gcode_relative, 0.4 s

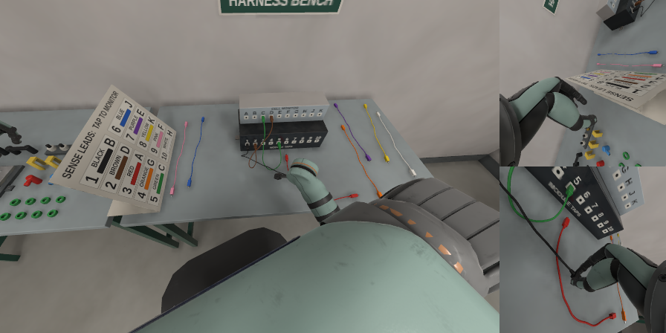R 270 -373 40, -15 -13 -98, 64 -77 0, 1, tips 13 28 105, 14 48 106, 5 37 58. L 499 326 352, 17 18 -97, -72 70 0, 15, tips 13 -20 104, 13 -59 105, 5 -36 62. Base. Head -26 55. Camera 71 -32 627, 49 -25 -83, -44 -90 1

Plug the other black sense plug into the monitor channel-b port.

T1 G91 G1 X0.1 Y1.1 Z5.2 A0.0 B0.0 C0.0 S0.2
T1 M100 (middle) 0.0 0.1 -2.9
T2 G91 G1 X0.0 Y0.6 Z-0.2 A0.0 B0.0 C0.0 S15.2
